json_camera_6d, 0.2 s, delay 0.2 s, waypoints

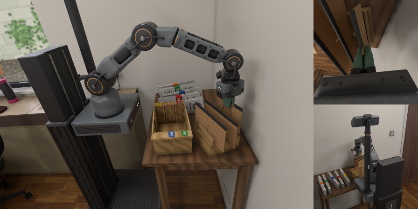R 308 -5 742, 13 86 49, 94 -26 20, 2. Base. Camera 606, -12 -87 -49
{"arm": {"position": [0.308, -0.005, 0.742], "rotation": [-0.301, -0.433, 0.850, 0.945, -0.258, 0.203], "gripper": 0.002}, "base": [0.000, 0.000, 0.000]}

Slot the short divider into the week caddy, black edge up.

{"arm": {"position": [0.263, -0.105, 0.704], "rotation": [-0.414, -0.407, 0.814, 0.902, -0.303, 0.307], "gripper": 0.000}, "base": [0.000, 0.000, 0.000]}
